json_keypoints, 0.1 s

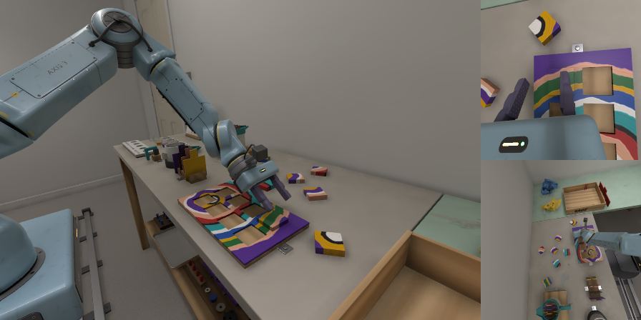R 540 -195 58, 10 -74 -67, -99 -12 -1, 53. Camera 252 -495 302, 56 77 -32, 79 -60 -6
{"arm": {"points": [528.1, -105.9, 137.7, 575.8, -190.4, 58.1, 503.2, -199.3, 57.7]}}

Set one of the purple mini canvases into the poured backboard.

{"arm": {"points": [545.2, -109.7, 144.3, 605.3, -185.9, 64.7, 534.9, -205.7, 64.2]}}
